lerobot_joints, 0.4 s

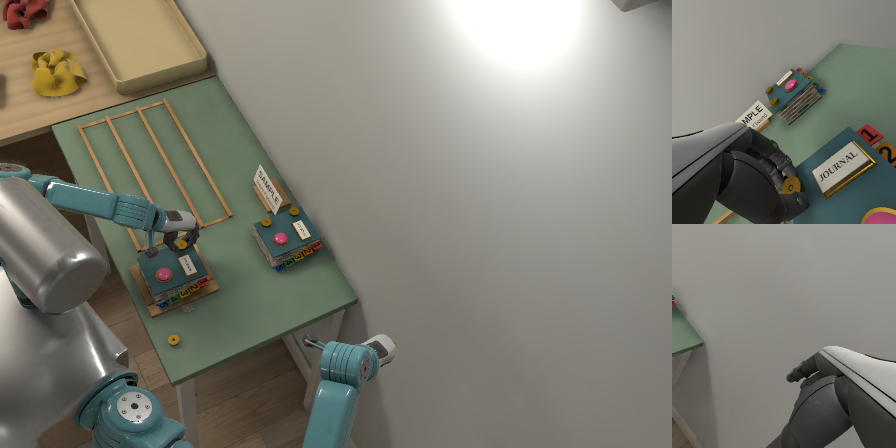R joints 74 83 -51 115 -107 77 -144, 467 -413 335, 0 0 -100, 100 -9 0, 72, tips 15 -12 123, 16 106 124, 6 44 74. L joints 41 42 -59 116 23 -73 53, 468 166 83, 0 1 -100, -99 16 0, 15, tips 20 -30 124, 24 -61 125, 6 -59 124. Torso joints 333. Base. Camera -103 -664 1665, 47 33 -82, 70 -70 12
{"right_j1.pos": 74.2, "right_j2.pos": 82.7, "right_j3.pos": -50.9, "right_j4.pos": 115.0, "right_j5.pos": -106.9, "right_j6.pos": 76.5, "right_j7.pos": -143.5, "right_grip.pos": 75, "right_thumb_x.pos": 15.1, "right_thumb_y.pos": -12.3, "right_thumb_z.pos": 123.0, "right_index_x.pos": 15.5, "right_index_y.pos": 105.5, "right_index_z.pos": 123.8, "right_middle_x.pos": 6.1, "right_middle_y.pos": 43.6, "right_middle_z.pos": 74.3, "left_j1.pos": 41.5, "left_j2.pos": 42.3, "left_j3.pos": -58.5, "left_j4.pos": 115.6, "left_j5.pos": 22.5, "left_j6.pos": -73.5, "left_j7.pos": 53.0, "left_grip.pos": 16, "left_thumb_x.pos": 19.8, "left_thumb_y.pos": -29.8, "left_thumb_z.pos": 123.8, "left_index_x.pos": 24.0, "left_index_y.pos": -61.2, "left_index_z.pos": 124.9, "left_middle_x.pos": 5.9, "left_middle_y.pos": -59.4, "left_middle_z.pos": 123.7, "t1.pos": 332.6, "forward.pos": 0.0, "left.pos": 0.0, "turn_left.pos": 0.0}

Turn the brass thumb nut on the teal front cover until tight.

{"right_j1.pos": 74.3, "right_j2.pos": 82.6, "right_j3.pos": -50.8, "right_j4.pos": 115.0, "right_j5.pos": -106.8, "right_j6.pos": 76.7, "right_j7.pos": -143.6, "right_grip.pos": 74, "right_thumb_x.pos": 15.0, "right_thumb_y.pos": -12.0, "right_thumb_z.pos": 123.1, "right_index_x.pos": 15.7, "right_index_y.pos": 105.6, "right_index_z.pos": 124.2, "right_middle_x.pos": 6.2, "right_middle_y.pos": 43.6, "right_middle_z.pos": 74.1, "left_j1.pos": 54.3, "left_j2.pos": 49.9, "left_j3.pos": -68.1, "left_j4.pos": 104.0, "left_j5.pos": 66.7, "left_j6.pos": -48.6, "left_j7.pos": -7.2, "left_grip.pos": 0, "left_thumb_x.pos": 14.7, "left_thumb_y.pos": -52.9, "left_thumb_z.pos": 115.9, "left_index_x.pos": 22.1, "left_index_y.pos": -48.1, "left_index_z.pos": 120.8, "left_middle_x.pos": 5.8, "left_middle_y.pos": -50.6, "left_middle_z.pos": 120.2, "t1.pos": 331.3, "forward.pos": 0.1, "left.pos": 0.1, "turn_left.pos": 0.0}
